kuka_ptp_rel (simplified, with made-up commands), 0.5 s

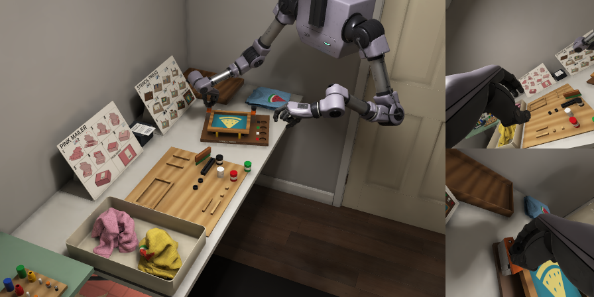R joints 11 25 58 13 -107 161, 290 -538 102, 0 -2 -100, -100 -10 0, 21, tips 15 29 124, 22 66 125, 5 64 126, -12 43 56, -28 40 51. L joints -9 30 136 64 -57 -25, 434 181 411, 35 -41 -84, -54 65 -54, 40, tips 15 -19 124, 23 -74 126, 5 -74 125, -11 -40 66, -27 -38 59. Torso joints 763. Base. Camera 1602 1328 1450, -49 -65 -59, -80 60 1

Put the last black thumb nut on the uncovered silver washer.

R: PTP_REL {A1 0.74, A2 0.54, A3 -1.08, A4 2.20, A5 -0.16, A6 2.40}
R: GRIP(24.1)
R: SET_thumb({thumb_x -2.2, thumb_y -14.5, thumb_z 3.2})
R: SET_index({index_x 1.2, index_y 9.7, index_z 2.0})
R: SET_middle({middle_x 0.0, middle_y 5.7, middle_z 1.7})
L: PTP_REL {A1 0.04, A2 -0.11, A3 -0.02, A4 -0.03, A5 -0.07, A6 -0.04}
L: GRIP(40.0)
